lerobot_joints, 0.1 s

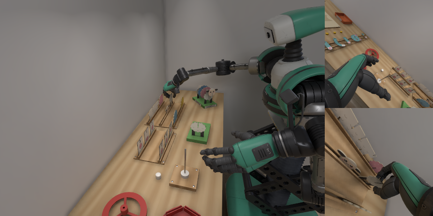R joints 87 33 -76 86 32 -93 41, 644 -217 81, -7 -51 -86, 100 -8 -4, 21, tips 14 29 124, 21 64 125, 4 65 125, -10 40 66, -21 39 60. L joints 5 27 69 132 76 -98 61, 366 444 236, 57 -69 -45, -69 -70 20, 96, tips 15 12 123, 21 -106 124, 4 -106 125, -13 -107 122, -28 -104 102. Torso joints 178. Base. Camera 414 872 561, 23 -86 -45, -97 -24 -4
{"right_j1.pos": 87.1, "right_j2.pos": 33.3, "right_j3.pos": -76.4, "right_j4.pos": 85.7, "right_j5.pos": 32.3, "right_j6.pos": -93.2, "right_j7.pos": 40.9, "right_grip.pos": 21, "right_thumb_x.pos": 14.1, "right_thumb_y.pos": 28.9, "right_thumb_z.pos": 124.2, "right_index_x.pos": 20.9, "right_index_y.pos": 64.2, "right_index_z.pos": 125.3, "right_middle_x.pos": 4.1, "right_middle_y.pos": 64.8, "right_middle_z.pos": 125.1, "right_ring_x.pos": -9.7, "right_ring_y.pos": 39.9, "right_ring_z.pos": 66.0, "right_little_x.pos": -21.3, "right_little_y.pos": 39.2, "right_little_z.pos": 59.6, "left_j1.pos": 5.0, "left_j2.pos": 27.3, "left_j3.pos": 69.4, "left_j4.pos": 132.1, "left_j5.pos": 76.1, "left_j6.pos": -98.1, "left_j7.pos": 61.4, "left_grip.pos": 100, "left_thumb_x.pos": 15.1, "left_thumb_y.pos": 12.0, "left_thumb_z.pos": 123.1, "left_index_x.pos": 21.1, "left_index_y.pos": -105.6, "left_index_z.pos": 124.2, "left_middle_x.pos": 4.0, "left_middle_y.pos": -106.2, "left_middle_z.pos": 125.3, "left_ring_x.pos": -12.6, "left_ring_y.pos": -106.9, "left_ring_z.pos": 121.5, "left_little_x.pos": -28.1, "left_little_y.pos": -104.4, "left_little_z.pos": 102.2, "t1.pos": 178.2, "forward.pos": 0.0, "left.pos": 0.0, "turn_left.pos": 0.0}

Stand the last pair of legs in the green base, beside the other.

{"right_j1.pos": 87.1, "right_j2.pos": 33.3, "right_j3.pos": -76.4, "right_j4.pos": 85.8, "right_j5.pos": 32.4, "right_j6.pos": -93.2, "right_j7.pos": 41.0, "right_grip.pos": 19, "right_thumb_x.pos": 14.1, "right_thumb_y.pos": 30.9, "right_thumb_z.pos": 124.1, "right_index_x.pos": 21.4, "right_index_y.pos": 62.2, "right_index_z.pos": 124.8, "right_middle_x.pos": 4.1, "right_middle_y.pos": 62.9, "right_middle_z.pos": 124.1, "right_ring_x.pos": -9.8, "right_ring_y.pos": 40.1, "right_ring_z.pos": 65.6, "right_little_x.pos": -21.1, "right_little_y.pos": 39.2, "right_little_z.pos": 59.7, "left_j1.pos": 5.0, "left_j2.pos": 27.3, "left_j3.pos": 69.4, "left_j4.pos": 132.1, "left_j5.pos": 76.1, "left_j6.pos": -98.1, "left_j7.pos": 61.4, "left_grip.pos": 100, "left_thumb_x.pos": 15.0, "left_thumb_y.pos": 12.0, "left_thumb_z.pos": 123.1, "left_index_x.pos": 21.1, "left_index_y.pos": -105.6, "left_index_z.pos": 124.2, "left_middle_x.pos": 4.0, "left_middle_y.pos": -106.2, "left_middle_z.pos": 125.3, "left_ring_x.pos": -12.6, "left_ring_y.pos": -106.9, "left_ring_z.pos": 121.5, "left_little_x.pos": -28.1, "left_little_y.pos": -104.4, "left_little_z.pos": 102.2, "t1.pos": 178.3, "forward.pos": 0.0, "left.pos": 0.1, "turn_left.pos": 0.0}
